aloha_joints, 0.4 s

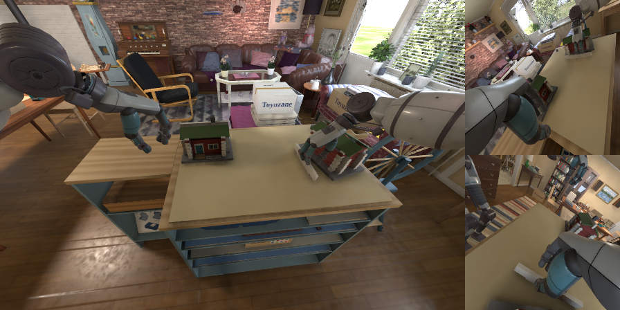R joints 119 69 -104 90 128 -68 -80, 670 -407 939, -1 0 -100, 0 100 0, 27, tips 22 35 153, 30 82 155, 6 82 154. L joints 114 66 -73 127 84 -68 23, 601 176 1133, 0 0 -100, -76 65 0, 31, tips 21 -32 153, 30 -83 155, 6 -83 155. Torso joints 450. Base. Head -6 42. Camera 214 -9 1414, 74 -8 -67, -11 -99 0
[1.990, 1.144, -1.276, 2.225, 1.472, -1.189, 0.410, 0.26, 0.021, -0.032, 0.153, 0.030, -0.083, 0.155, 0.006, -0.083, 0.155, 2.069, 1.198, -1.820, 1.570, 2.236, -1.186, -1.395, 0.23, 0.022, 0.035, 0.153, 0.030, 0.082, 0.155, 0.006, 0.082, 0.154, 0.450, 0.000, 0.000, 0.000, -0.106, 0.735]

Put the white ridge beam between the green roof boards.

[1.990, 1.144, -1.276, 2.225, 1.472, -1.189, 0.410, 0.26, 0.021, -0.032, 0.153, 0.030, -0.083, 0.155, 0.006, -0.083, 0.155, 2.065, 1.203, -1.819, 1.576, 2.232, -1.175, -1.386, 0.15, 0.022, 0.043, 0.152, 0.030, 0.077, 0.154, 0.006, 0.080, 0.154, 0.450, 0.000, 0.000, 0.000, -0.106, 0.735]
